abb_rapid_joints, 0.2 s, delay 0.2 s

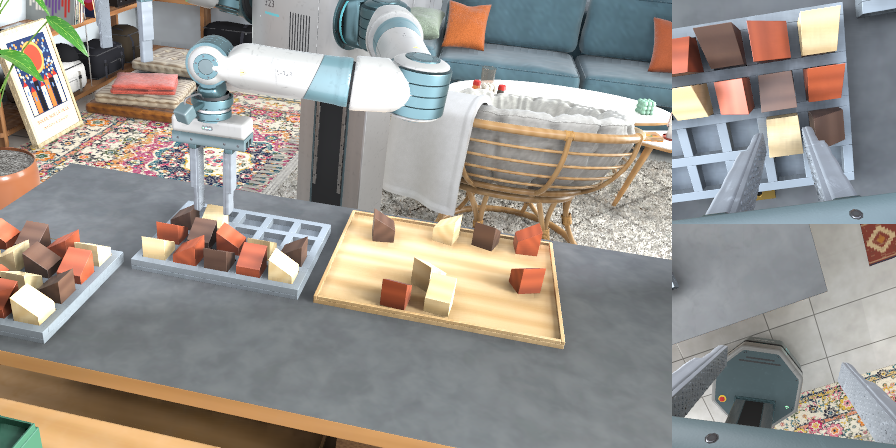R joints 108 28 -80 109 -69 102 -96, 514 -93 257, 0 0 -100, 0 -100 0, 128. L joints 88 48 -85 102 89 -94 81, 610 283 70, 0 0 -100, 46 -89 0, 43. Torso joints 619. Base. Camera 1329 1114 620, -70 -54 -47, -64 77 7
T_ROB_R: MoveAbsJ [107.5,28.5,-80.1,108.6,-69.3,101.9,-96.4], vmax, fine, tool0;
T_ROB_R: g_MoveTo 128.0;
T_ROB_L: MoveAbsJ [88.3,47.8,-84.8,102.1,89.2,-94.0,81.3], vmax, fine, tool0;
T_ROB_L: g_MoveTo 42.8;
Set_torso [618.6];
Set_base [0.0,0.0,0.0];

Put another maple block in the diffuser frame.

T_ROB_L: MoveAbsJ [92.2,55.9,-81.7,102.2,92.9,-99.3,72.6], vmax, fine, tool0;
T_ROB_L: g_MoveTo 54.8;
Set_base [0.0,-0.2,0.0];
